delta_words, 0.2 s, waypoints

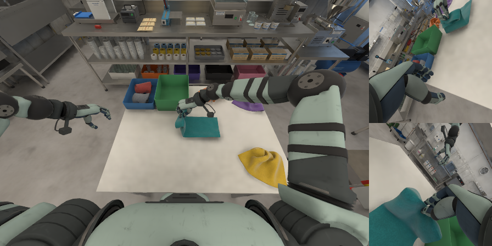R -14 499 382, -25 97 0, -97 -25 -1, 3, tips 13 28 105, 19 44 106, 1 43 106, -11 39 102. L -363 448 306, 0 100 0, -59 0 -81, 50, tips 13 -8 104, 18 -71 106, 4 -71 105, -10 -71 102. Base. Head 0 56. Camera 1411, 0 83 56, 100 0 0

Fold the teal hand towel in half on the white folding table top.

R right 25 up 5 near 2 tipnear 1 tipleft 5 close 3t503531485i497481491m503490495r500499500 L right 0 close 1t500500500i500500500m500500500r500500500
